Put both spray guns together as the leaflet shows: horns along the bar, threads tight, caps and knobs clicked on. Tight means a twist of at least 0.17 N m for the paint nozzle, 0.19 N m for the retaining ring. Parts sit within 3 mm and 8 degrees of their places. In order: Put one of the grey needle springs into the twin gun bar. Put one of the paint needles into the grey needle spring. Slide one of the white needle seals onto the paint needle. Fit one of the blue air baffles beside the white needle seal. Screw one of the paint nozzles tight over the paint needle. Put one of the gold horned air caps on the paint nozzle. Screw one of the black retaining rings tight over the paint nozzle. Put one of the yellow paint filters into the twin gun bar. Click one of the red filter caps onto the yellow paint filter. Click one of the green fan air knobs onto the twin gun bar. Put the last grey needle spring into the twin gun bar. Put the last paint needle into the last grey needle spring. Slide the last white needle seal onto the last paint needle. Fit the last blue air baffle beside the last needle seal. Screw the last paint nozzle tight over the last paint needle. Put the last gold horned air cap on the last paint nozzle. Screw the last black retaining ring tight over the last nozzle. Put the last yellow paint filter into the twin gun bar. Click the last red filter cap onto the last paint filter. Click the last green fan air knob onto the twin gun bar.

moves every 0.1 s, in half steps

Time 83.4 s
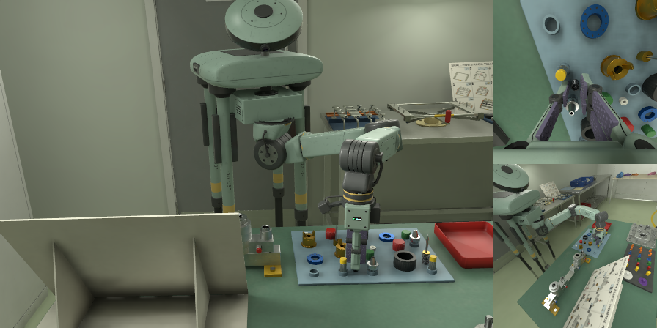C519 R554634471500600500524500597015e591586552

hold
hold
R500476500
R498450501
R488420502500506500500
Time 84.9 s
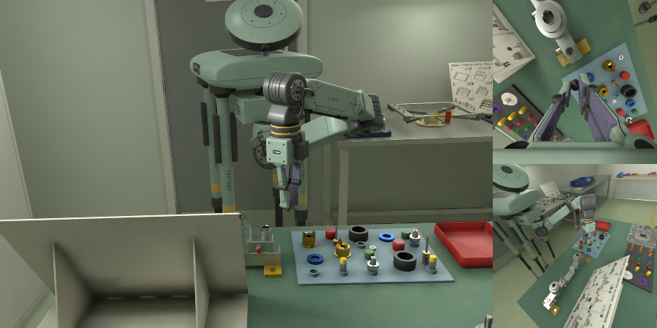C519 R514597478500600500556500583013e572566540

R393478520501522502500
R395486520501520502500
R409494517498518501500
R435510511498512501500
R468522505501506502500
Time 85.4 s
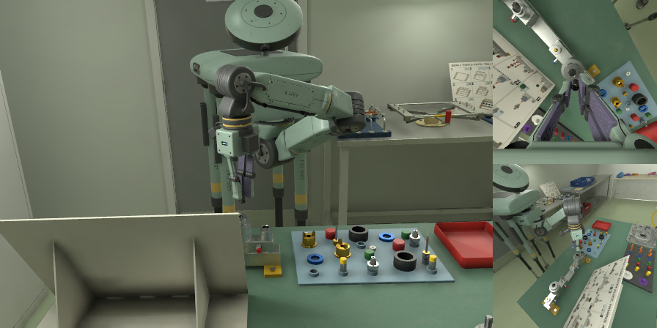C519 R490594483501600499569500573013e560563532

R490520500501502502500
hold
R500500500
hold
hold
hold
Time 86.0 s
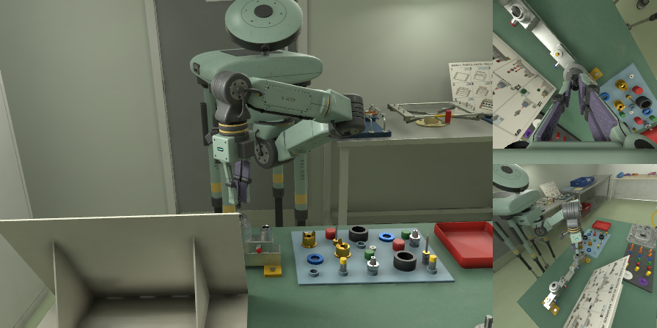C519 R489597483500600500569500572013e560564531

R500516500
R500530500
R500532500
R500524500
R500518500
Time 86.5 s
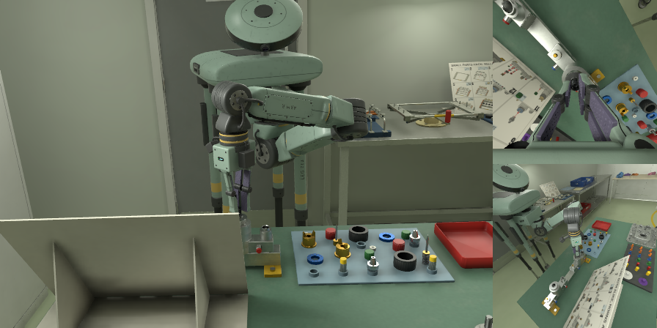C519 R489603483500600500569500572013e561567531

R500516500
R500510500
hold
hold
R500500500500500500511
hold
